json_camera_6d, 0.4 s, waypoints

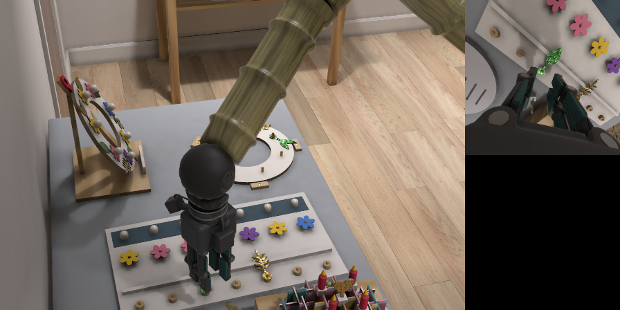R -40 204 1172, 0 78 63, 78 -39 49, 30. Camera 961, 1 -79 -62
{"arm": {"position": [-0.040, 0.204, 1.172], "rotation": [-0.629, -0.492, 0.602, 0.777, -0.395, 0.490], "gripper": 0.030}}

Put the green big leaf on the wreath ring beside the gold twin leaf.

{"arm": {"position": [-0.041, 0.242, 1.194], "rotation": [-0.620, -0.495, 0.609, 0.784, -0.380, 0.490], "gripper": 0.030}}
